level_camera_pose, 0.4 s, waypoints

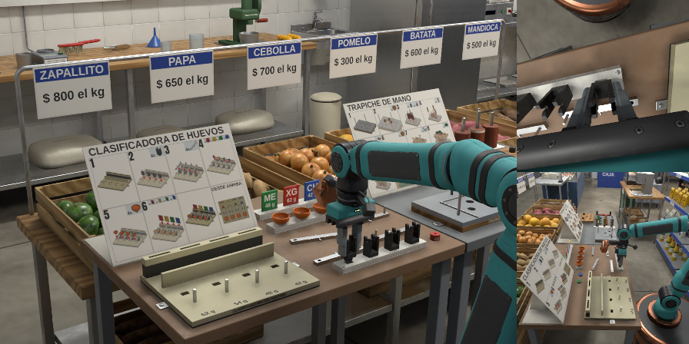R 216 715 1539, 0 100 0, -83 0 -55, 30. Camera 767, 0 32 95, 100 0 0
R554679635500600500417500445030

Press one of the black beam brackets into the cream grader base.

R534669626500600500417500444019
